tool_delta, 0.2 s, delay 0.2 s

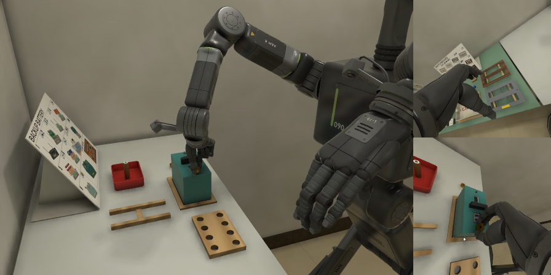R -35 504 869, 1 100 0, 13 0 99, 19, tips 17 30 124, 24 63 125, 7 64 125, -10 43 56, -22 42 50. L 183 288 393, 0 100 0, 91 0 42, 96, tips 15 12 123, 21 -106 124, 4 -106 125, -13 -107 122, -28 -104 102. Base. Camera 627, 0 42 91, 100 0 0

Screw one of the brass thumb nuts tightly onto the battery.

R498501499500500453513t499494500i499509500m500507500r500498502l500498502 L499500500500500500500 B500500500
